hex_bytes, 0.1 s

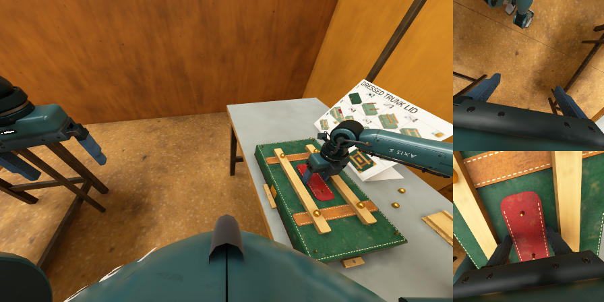R 325 464 321, 1 100 0, 99 -1 17, 69. L -330 244 200, 0 100 1, -94 0 -34, 110. Base. Head 0 45. Camera 547, 0 71 71, 100 0 0

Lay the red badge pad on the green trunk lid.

8008008008008008003CF800800800800800800000800800800800800
